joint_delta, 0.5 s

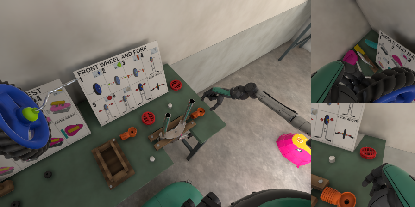R joints -6 43 2 69 93 -45 -33, 409 -426 66, 2 46 -89, 100 -2 1, 34, tips 15 13 125, 15 81 126, 6 44 74, -10 40 66, -22 39 60. L joints 100 40 -88 70 70 -106 108, 577 302 462, 0 -22 -98, -15 -96 22, 44, tips 16 -17 125, 21 -76 126, 4 -76 125, -12 -75 122, -28 -71 109. Torso joints 396. Base. Camera 192 106 804, 42 -34 -84, -57 -82 5

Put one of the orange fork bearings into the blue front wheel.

R510460483473489524470499t500500500i500500500m500500500r500500500l500500500 L501500501500501499499485t503453481i499528492m500516495r500508498l500500500 B500500500
